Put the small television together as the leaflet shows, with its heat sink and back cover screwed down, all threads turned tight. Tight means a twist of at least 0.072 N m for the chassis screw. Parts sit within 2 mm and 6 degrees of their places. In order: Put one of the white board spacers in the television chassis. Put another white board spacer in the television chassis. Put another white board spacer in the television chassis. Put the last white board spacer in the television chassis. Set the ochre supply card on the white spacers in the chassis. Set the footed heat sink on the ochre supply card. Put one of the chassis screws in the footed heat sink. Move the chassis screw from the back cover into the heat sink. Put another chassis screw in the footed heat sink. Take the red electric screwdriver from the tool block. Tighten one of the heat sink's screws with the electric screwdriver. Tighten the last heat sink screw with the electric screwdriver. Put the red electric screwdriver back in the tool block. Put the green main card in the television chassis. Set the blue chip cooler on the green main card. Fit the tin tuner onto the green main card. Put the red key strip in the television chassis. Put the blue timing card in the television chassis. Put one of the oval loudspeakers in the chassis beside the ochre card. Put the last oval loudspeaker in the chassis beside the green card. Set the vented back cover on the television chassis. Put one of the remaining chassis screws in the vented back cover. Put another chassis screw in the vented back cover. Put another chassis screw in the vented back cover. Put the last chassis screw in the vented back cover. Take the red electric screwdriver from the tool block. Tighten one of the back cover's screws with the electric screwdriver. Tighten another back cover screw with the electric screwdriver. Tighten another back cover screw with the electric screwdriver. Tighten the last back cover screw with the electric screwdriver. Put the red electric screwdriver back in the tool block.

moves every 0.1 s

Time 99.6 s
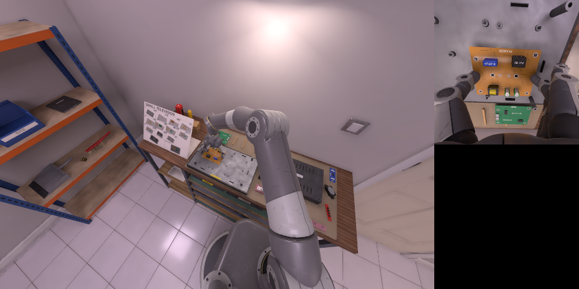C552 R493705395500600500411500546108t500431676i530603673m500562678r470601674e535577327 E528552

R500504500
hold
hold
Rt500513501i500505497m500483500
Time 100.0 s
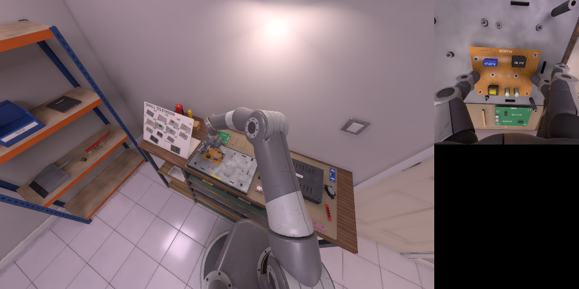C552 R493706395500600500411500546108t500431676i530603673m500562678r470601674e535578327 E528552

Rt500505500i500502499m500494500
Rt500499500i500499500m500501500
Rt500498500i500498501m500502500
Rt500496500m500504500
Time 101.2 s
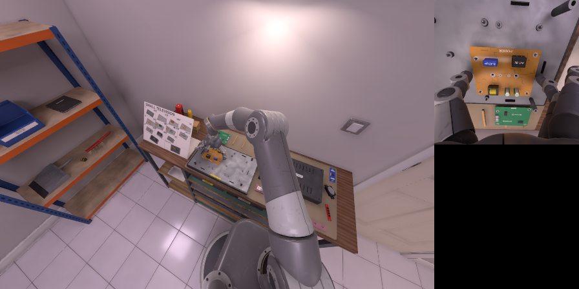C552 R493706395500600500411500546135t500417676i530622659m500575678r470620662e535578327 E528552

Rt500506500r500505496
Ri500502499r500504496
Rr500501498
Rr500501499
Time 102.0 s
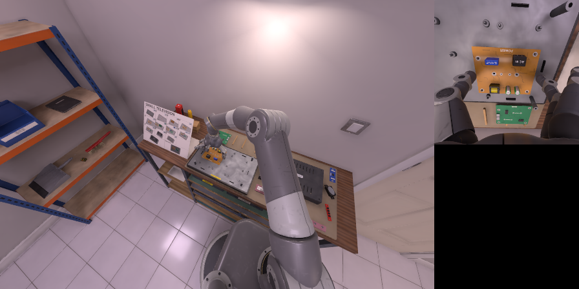C552 R494703394500600500412500548127t500424676i530625657m500574678r470625657e535576326 E528552

R514480488500511500500t500511500m500489500
R522487482500518500500t500510500m500489500
R527491479500524501500t500506500m500488500
R528493477500529501500t500505500m500488500
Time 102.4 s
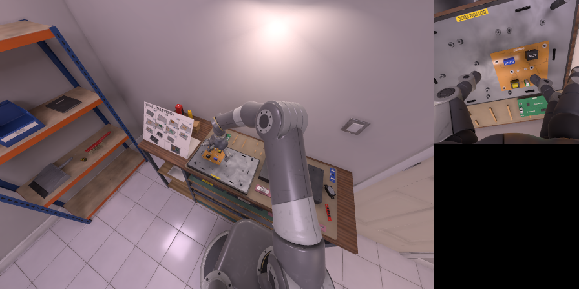C552 R503697386499600501431498572102t500434676i530625657m500559678r470625657e539565321 E528552

R528494477500531500500t500505500m500488500
R527496478500531500500t500508500m500488498
R526498479500530501500t500509500m500488493
R525499479500530500500t500509500m500488488
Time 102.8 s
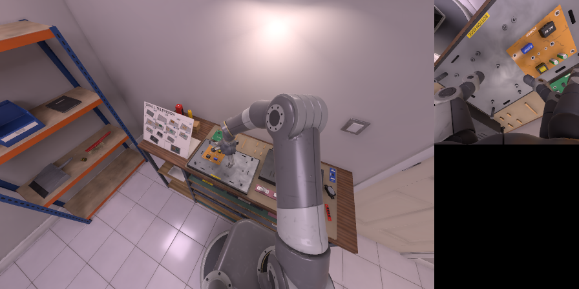C552 R515696377499600503472497596079t500441676i530625657m500544674r470625657e542555314 E528552

R524499480500531500500t500509500m500487484
R523499481501531500500t500509500m500489488
R523499481501531500500t500511493m500490493
R523499481500531500500t500512489m500497498
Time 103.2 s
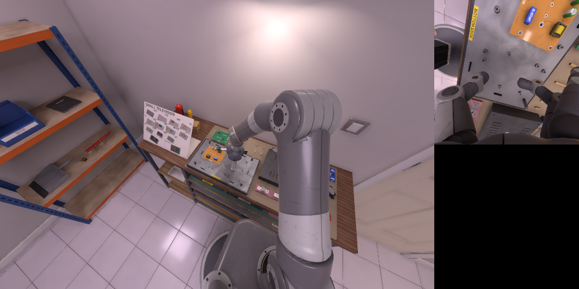C552 R525695368500600504520496598054t500453674i530625657m500530660r470625657e541549307 E528552

R522500481500531499500t500512485m500496500
R522500482500530499500t500512486m500498500
R522500482500530499500t500509491
R522500482501531499500t500507496
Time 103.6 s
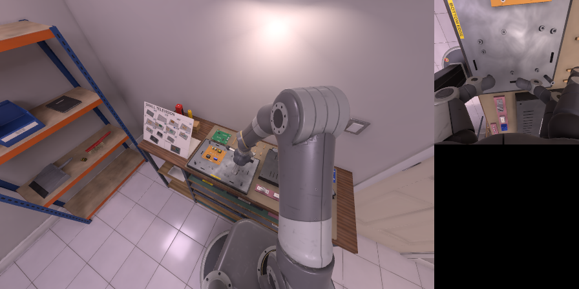C552 R535695360503600504563495578038t500467658i530625657m500528660r470625657e539544303 E528552

R522501482501531499500t500498504i500499501m500496499r500499501
R522501482500530500500t500501504i500496503m500487495r500495504
R523502481500530499500t500499500i500500499m500499500r500499500
R524503481500530499500t500504496i500500499m500501499r500499500
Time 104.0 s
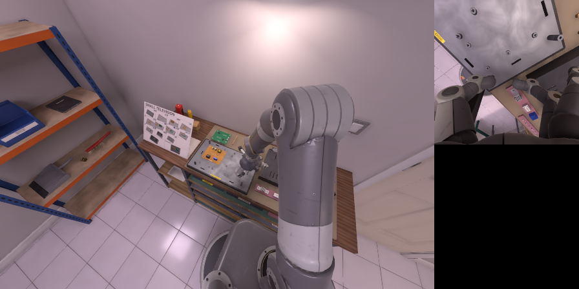C552 R545696351505600503592494540031t500467660i530622659m500522658r470622659e537542300 E528552

R524503480500530499500t500503497i500503498m500507502r500503497
R525504480500531499500
R526506479500531499500r500501499
R527507478500530499500m500501501r500501500
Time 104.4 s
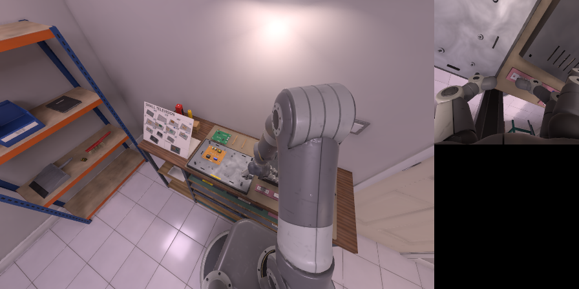C552 R557698342507600500599493492034t500470658i530624657m500527659r470624657e537541299 E528552

R528509478500529499500e507503504
R526511479499526499500e509504507
R523511482499520499500i500501499
R517509486500514499500
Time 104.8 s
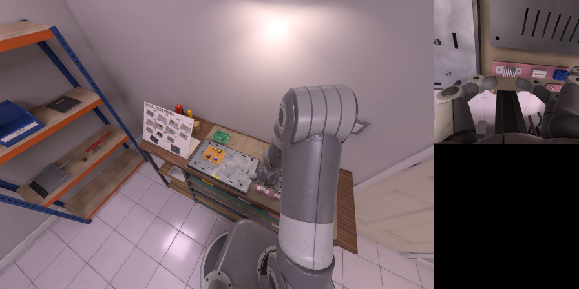C552 R567703333508600497590492458034t500470657i530624658m500527660r470625657e541543301 E528552

R509505492500508499500
R503501497
Ri500502498
hold
hold
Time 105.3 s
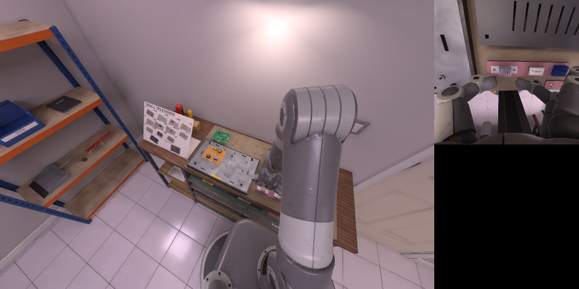C552 R569704332508600497588491454034t500470657i530623659m500527660r470625657e542544302 E528552

hold
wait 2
R500507501
R500513501
R501516501499500500500
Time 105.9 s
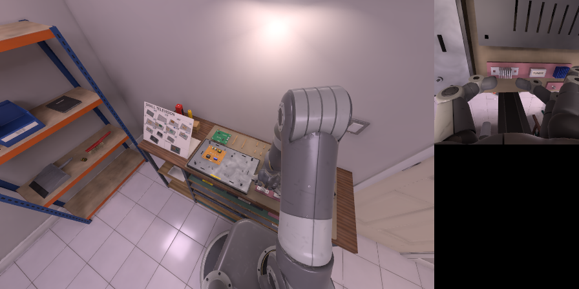C552 R569707332508600496588491454034t500470657i530623659m500527660r470625657e542546305 E528552

R501515500
R500512500
R500508500
R500504500
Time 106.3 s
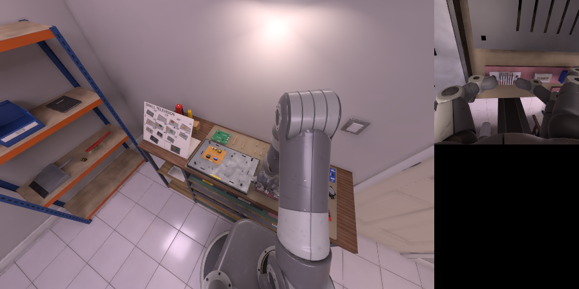C552 R569712332508600496588491454034t500470657i530623659m500527660r470625657e544550309 E528552

hold
hold
Rt500504500i500502498m500496500
Rt500505500m500495500
Rm500495500
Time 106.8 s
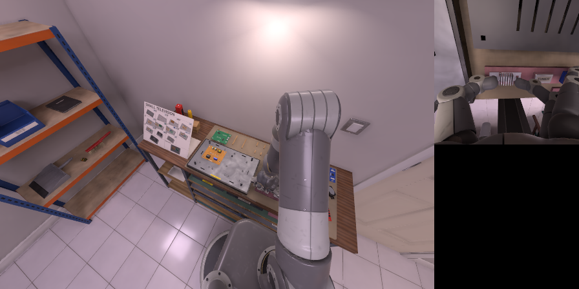C552 R569712332508600496588491454029t500472657i530622659m500525660r470625657e544550309 E528552

Rt500504500m500495500
Rm500495500
Rt500503500m500495500
Rt500499500m500499500
Rt500500499i500499500m500497498r500497502
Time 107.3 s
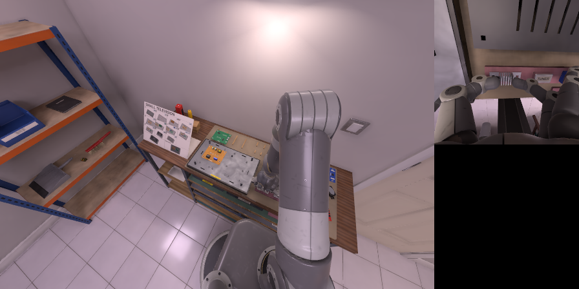C552 R569712332508600496588491454022t500475658i530622659m500521661r470625657e544550309 E528552

Ri500498502r500495504
Rt500502499i500497502m500496498r500495505
Ri500499501r500492506
hold
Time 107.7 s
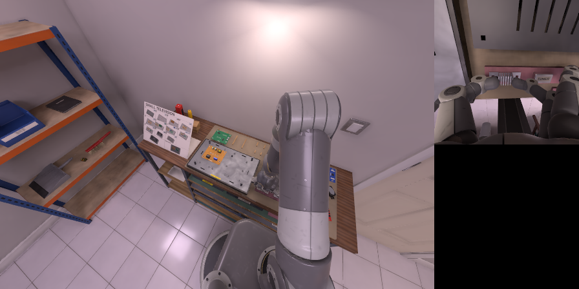C552 R569712332508600496588491454023t500474657i530617664m500520660r470621661e544550309 E528552

Ri500501499r500497502
R500499500
R500492500
R498484501i500498501
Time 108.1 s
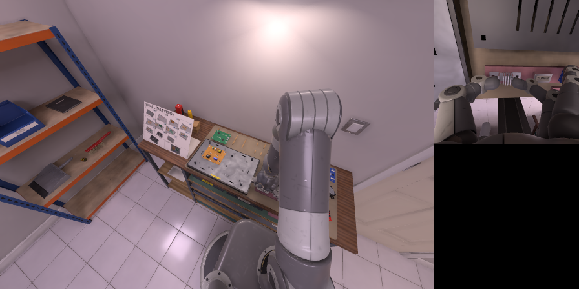C552 R569711332508600496588491454022t500474658i530616664m500520660r470611668e543549308 E528552

R490477507i500497502m500497499
R481474516i500496503
R470473525i500496503r500505496
R462474531
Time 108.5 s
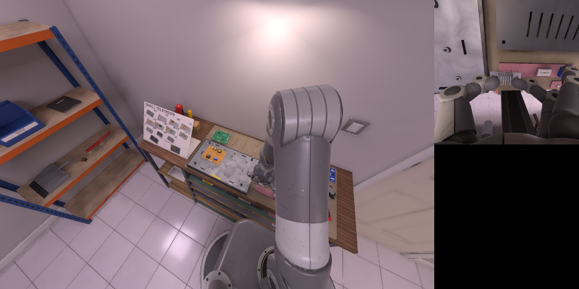C552 R561700339508600496588491454022t500474658i530613666m500520660r470611668e534543301 E528552

R456480536
R453487539
R452494540e477512506
R451497540
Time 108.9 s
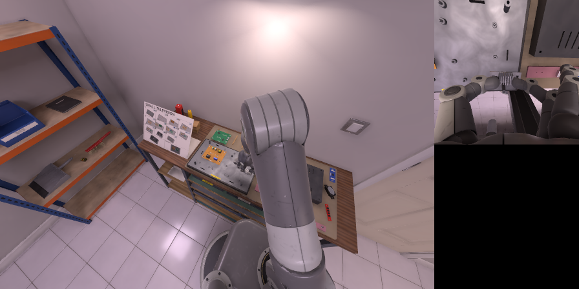C552 R541693356508600495588490454022t500474658i530611668m500520660r470612668e522546300 E528552

R452499539
R451501539501500501500
R452503540
R453505539
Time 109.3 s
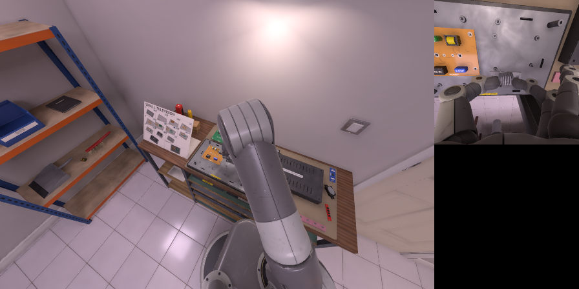C552 R519693374508600495588491454022t500474658i530611668m500520660r470612668e512556306 E528552

R456507536
R460509532
R467510527
R473510522
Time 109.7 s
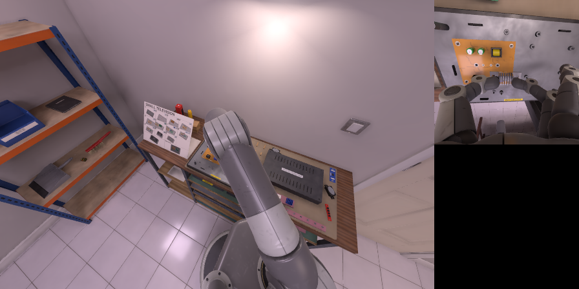C552 R502697388508600495588490454022t500474658i530611668m500520660r470612668e504570312 E528552

R480509518
R485507513
R492504507
hold
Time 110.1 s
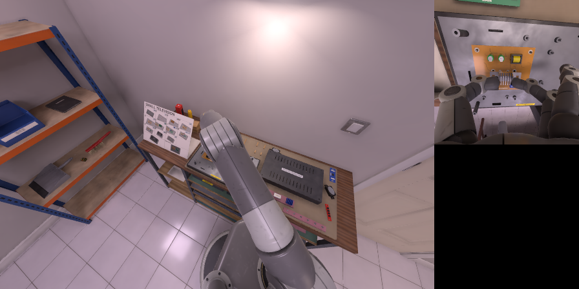C552 R494701394508600496588491454022t500474658i530611668m500520660r470612668e501577315 E528552

hold
hold
hold
hold
hold
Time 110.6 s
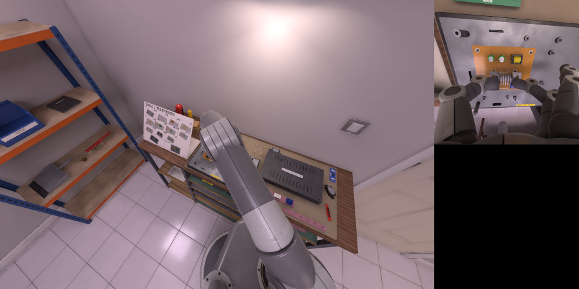C552 R494701394508600496588491454022t500474658i530611668m500520660r470612668e501577315 E528552

R501501500501500502500
R501503501502500503500
R501505501502500503500
R500505500501500503500
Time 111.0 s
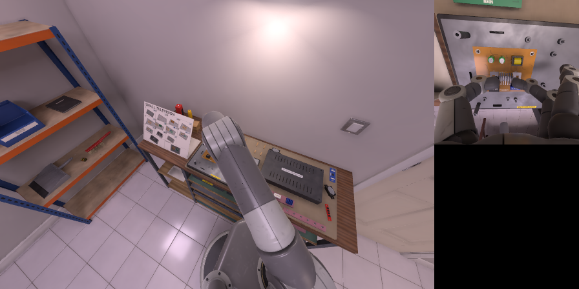C552 R495702395504600498588495454022t500474658i530611668m500520660r470612668e503576316 E528552

R500504499501500502500
R500503500
hold
hold
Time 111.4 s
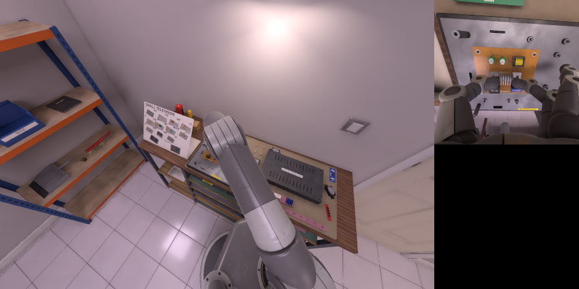C552 R494703395503600499589497454022t500474658i530611668m500520660r470612668e504576316 E528552

hold
hold
R501500499
R500502499
R500503500
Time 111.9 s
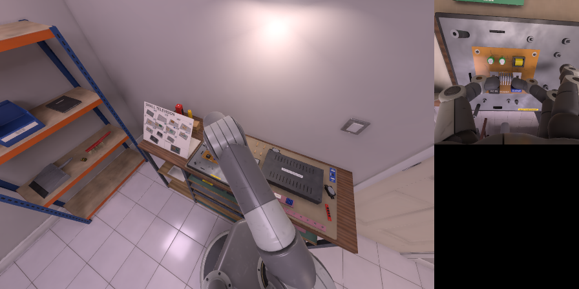C552 R494704394503600499589497454022t500474658i530611668m500520660r470612668e504576316 E528552

R500504500
R501505500
R501505500
R500502500
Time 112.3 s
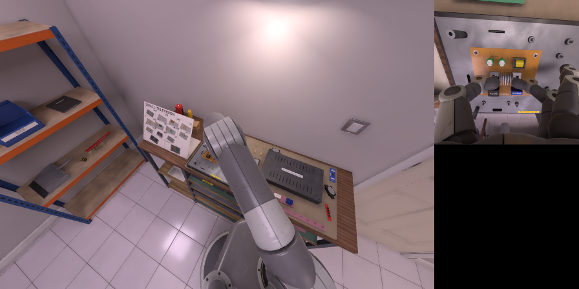C552 R495706395503600499589497454022t500474658i530611668m500520660r470612668e503577317 E528552

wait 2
Rr500505496
Rt500501500m500499500r500502499
Rt500499500m500501500r500501500
Rt500498500m500502500
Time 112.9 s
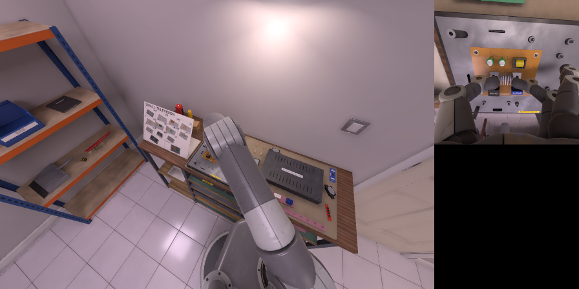C552 R495706394503600499589497454023t500474658i530611668m500520660r470613667e503577317 E528552

Rt500496500m500504500
Rt500495500m500505500
Ri500506496m500507500r500506495
Ri500510493r500507494
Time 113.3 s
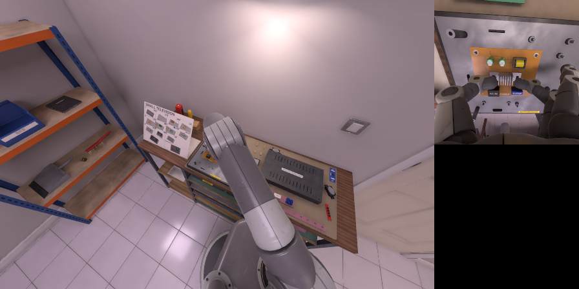C552 R495706394503600499589497454033t500470658i530614666m500526660r470612667e503577317 E528552

Rt500499500i500510492r500510492
Ri500506494
Ri500505496r500507494
Rr500505496
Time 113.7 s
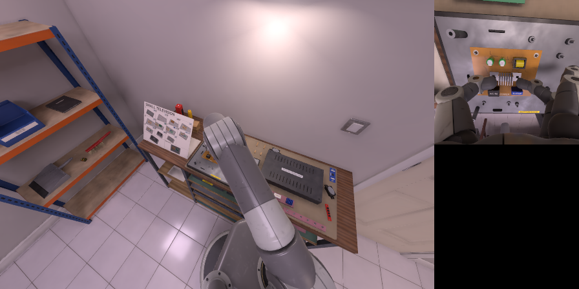C552 R495706394503600499589497454036t500469658i530619662m500528660r470619662e503577317 E528552

Rr500505496
Ri500505496r500505496
Rr500505496
Rt500502500m500498500
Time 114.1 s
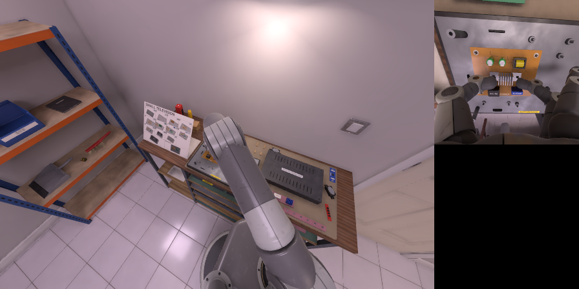C552 R495706394503600499589497454036t500469658i530623658m500528660r470623658e503577317 E528552

R502492498t500510500m500490500
R505481496t500503499i500499500m500495498
R514474488500498500500t500499500i500500499m500499500
R526474477499497500500t500502500i500501499m500495500
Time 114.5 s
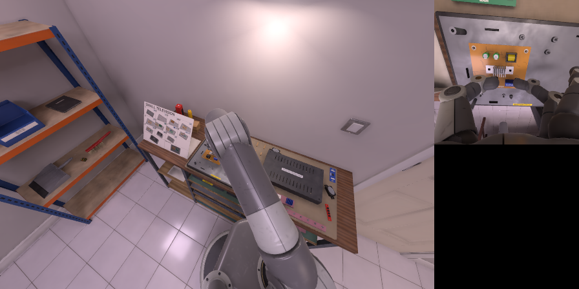C552 R499698391503600499589498455027t500473657i530623658m500523659r470625657e505570314 E528552

R536476469499496500500m500496501
R541478464499495500500i500501500
R543482461499495500500t500505500m500497500
R545486460499494500500t500504500
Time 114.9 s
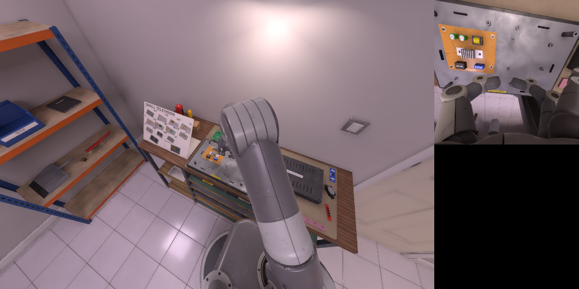C552 R517689375502600500593498462018t500477658i530625656m500518660r470625657e514553305 E528552

R546491460499493499500t500504500
R546495460498493499500t500501499m500496498r500499500
R546498460498494499500t500507496i500496503m500486493r500495504
R546499460498493500500t500499500i500499500m500499500r500501500
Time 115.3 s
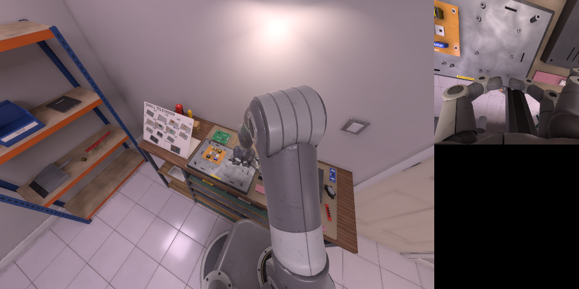C552 R537687356502600499596497472006t500481656i530623659m500511657r470622659e526542296 E528552

R546500459499493500500t500501501i500501499m500503502
R546500459499493499500
R546501460499493499500
R546502460498493500500
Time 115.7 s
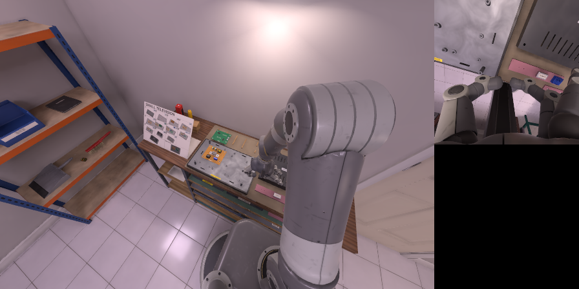C552 R558687338503600498599497484013t500480658i530625656m500516660r470624657e538535290 E528552

R545505460498493500500
R545510461499493499500
R544516461499494499500
R543520463499494499500
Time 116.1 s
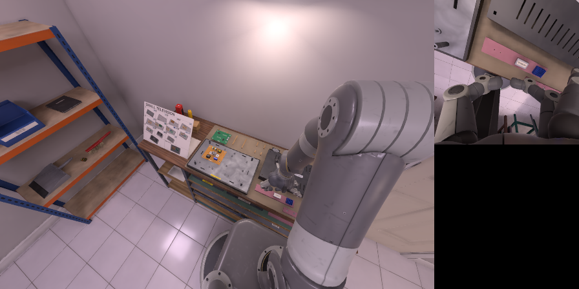C552 R575691323503600497600497493013t500480658i530625657m500516660r470624657e550533287 E528552

R539524466499495500500
R535526469499495500500
R529525474500496499500
R524524479500497499500
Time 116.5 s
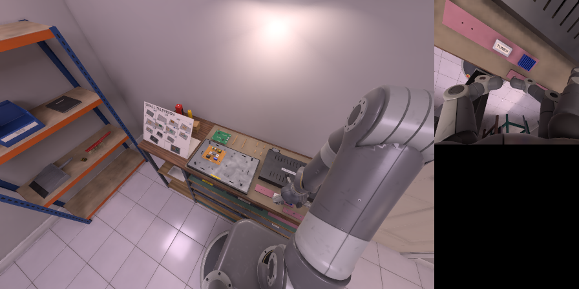C552 R591704308503600497600497502013t500481658i530625657m500517660r470624657e567539292 E528552

R519520483
R515516487500499499500
R509510492
hold
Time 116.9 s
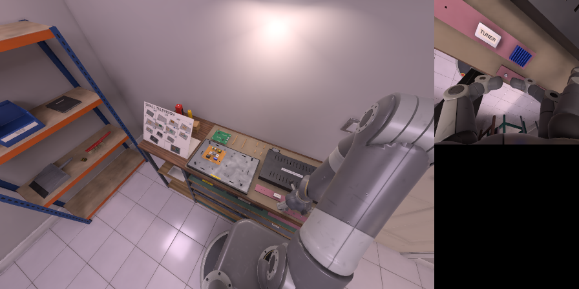C552 R597710303504600497600496503013t500481658i530625657m500517660r470624657e578544294 E528552

R500500500500500500500
hold
hold
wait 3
R500504500
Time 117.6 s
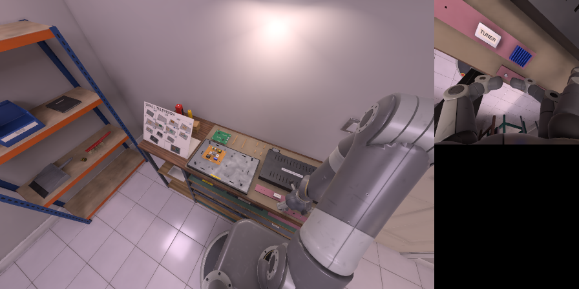C552 R597710303504600497600497503013t500481658i530625657m500517660r470624657e578544294 E528552

R501509501
R501511501
R501510500
R500508500
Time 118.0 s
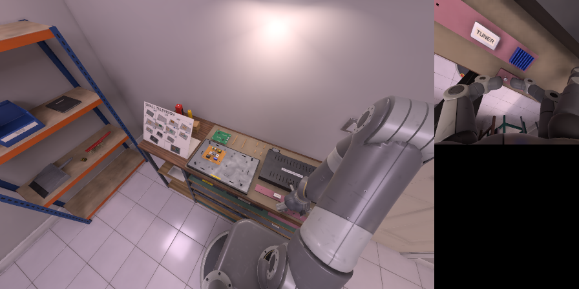C552 R597714303503600496600497503013t500481658i530625657m500517660r470624657e581547297 E528552

R500506500
hold
hold
R500500500
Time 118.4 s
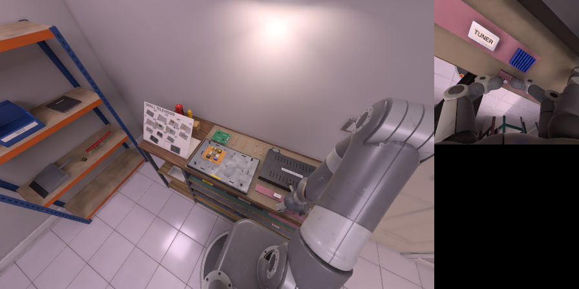C552 R597716303504600497600497503013t500481658i530625657m500517660r470624657e582549298 E528552

hold
Rt500505500m500496500
Rt500506500m500495500
hold
Rt500504500m500495500
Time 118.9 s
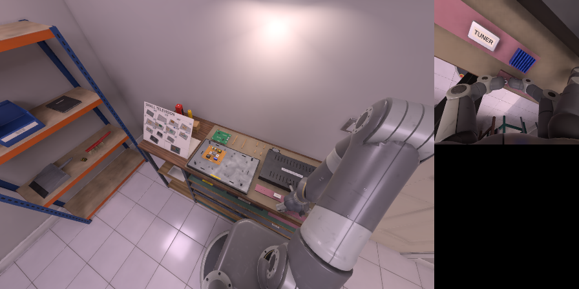C552 R597716303504600497600496503004t500485658i530625657m500513660r470624657e582549298 E528552

Rt500504500m500495500
Rt500504500m500495500
Rt500500499i500498502m500498499r500499501
Ri500496504m500498498r500496504
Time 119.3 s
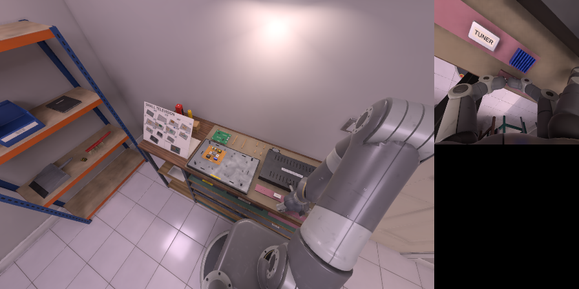C552 R597715303504600497600496503001t500486659i530625657m500511661r470624657e582549298 E528552

Rr500494505
Ri500496503r500493505
Rm500499499r500497503
Ri500498501r500497502
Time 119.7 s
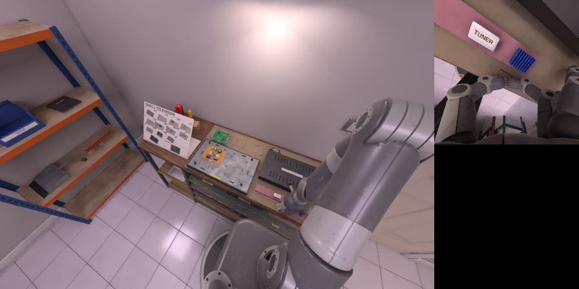C552 R597716303504600497600497503002t500485658i530620661m500510660r470618663e582549298 E528552

Rt500502499i500496503m500498499
R500499500
R500492500
R500482500
